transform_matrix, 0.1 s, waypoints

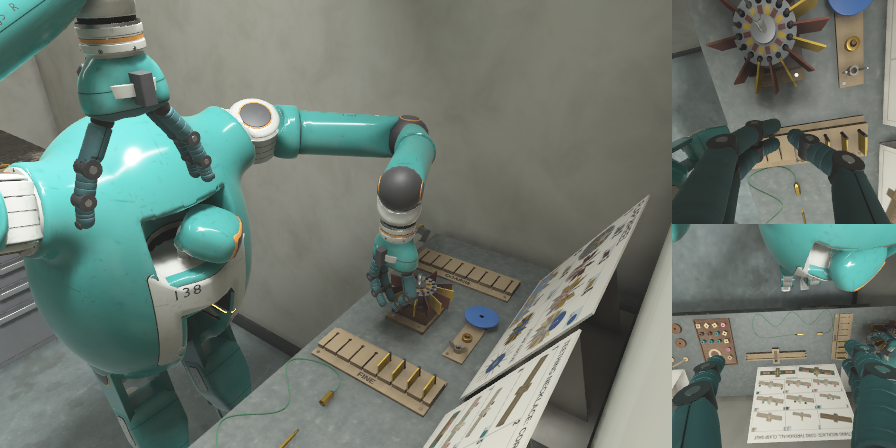R 270 -140 436, 0 1 -100, 0 100 1, 126, tips 0 -75 146, 12 74 147, -12 74 147. L 384 218 104, -5 4 -100, 97 -25 -6, 7, tips 0 12 145, 12 -12 146, -12 -12 147. Base. Camera 742 -399 660, -54 69 -48, 79 61 -2
right matrix: -1.000 0.001 0.002 0.270 0.001 1.000 0.006 -0.140 -0.002 0.006 -1.000 0.436; gripper: 0.126; thumb: 0.000 -0.075 0.146; index: 0.012 0.074 0.147; middle: -0.012 0.074 0.147
left matrix: 0.250 0.967 -0.054 0.384 0.968 -0.248 0.040 0.218 0.025 -0.062 -0.998 0.104; gripper: 0.007; thumb: 0.000 0.012 0.145; index: 0.012 -0.012 0.146; middle: -0.012 -0.012 0.147
base: 0.000 0.000 0.000

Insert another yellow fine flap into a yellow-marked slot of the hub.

right matrix: -1.000 0.001 0.001 0.270 0.001 1.000 0.002 -0.140 -0.001 0.002 -1.000 0.436
left matrix: 0.082 0.996 -0.020 0.407 0.996 -0.081 0.025 0.160 0.023 -0.022 -1.000 0.096; gripper: 0.008; thumb: 0.000 0.013 0.145; index: 0.012 -0.012 0.147
base: 0.000 0.001 -0.001
